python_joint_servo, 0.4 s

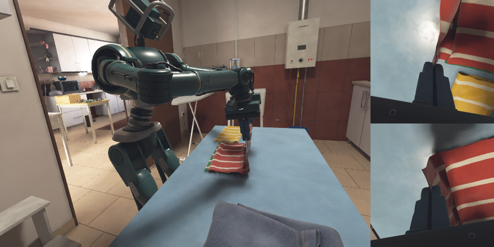R joints 78 31 -84 93 -107 86 -28, 510 -115 943, 14 1 -99, -99 0 -14, 2. L joints 78 31 -84 94 72 -87 -27, 505 113 945, 14 1 -99, -99 0 -14, 2. Torso joints 433. Base. Camera 574 -763 1172, -40 88 -25, 91 40 -8
right.servo_j([1.362, 0.538, -1.471, 1.619, -1.866, 1.500, -0.497])
right.gripper.move(0.002)
left.servo_j([1.356, 0.532, -1.463, 1.641, 1.257, -1.525, -0.474])
left.gripper.move(0.002)
torso.move(0.433)
base.move(0.000, 0.000, 0.000)

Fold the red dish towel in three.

right.servo_j([1.355, 0.536, -1.476, 1.613, -1.875, 1.490, -0.499])
right.gripper.move(0.000)
left.servo_j([1.346, 0.531, -1.467, 1.635, 1.247, -1.514, -0.476])
left.gripper.move(0.000)
